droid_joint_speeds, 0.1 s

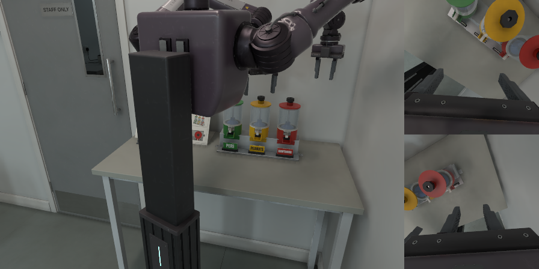R joints 129 30 -132 80 -77 36 132, 562 -251 1260, -1 0 -100, 0 -100 0, 45. L joints 126 2 -117 99 -60 32 -122, 428 -39 1198, 0 1 -100, 78 -62 -1, 110. Torso joints 912. Base. Camera -624 -512 1491, 74 54 -39, 59 -81 -2

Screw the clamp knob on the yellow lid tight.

done
